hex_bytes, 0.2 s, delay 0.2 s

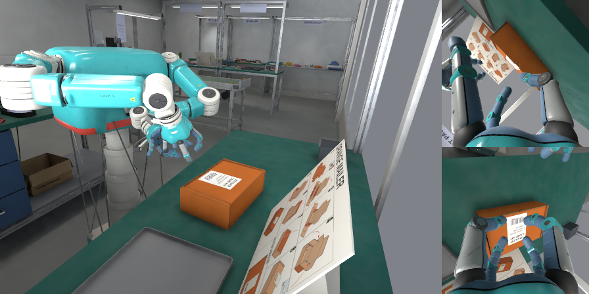R -84 301 704, 27 87 43, 92 -36 17, 42, tips 0 -28 123, 27 0 123, 0 27 123, -29 0 123. L -152 359 843, 69 35 -63, -31 93 17, 24, tips 0 19 123, 91 0 113, 0 -18 123, -96 0 109. Base. Camera 475, 2 37 93, 100 -5 0

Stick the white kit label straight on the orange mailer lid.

7FE7FA800800800800A99800800800800800800800800800800800800800800800800800800CE8800800800800800800800800800800800800800800800
